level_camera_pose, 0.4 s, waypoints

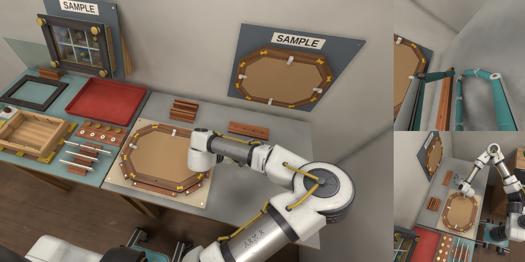R 251 716 387, 82 42 38, -38 91 -18, 26, tips 0 -19 199, 17 9 199, -17 9 200. Base. Camera 1583, 1 84 55, 100 -1 0
R563679347582542538462591482026t500500500i500500500m500500500 B500500500

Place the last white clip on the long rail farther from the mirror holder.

R563680347582542538461591482019t500504500i496499500m505498500
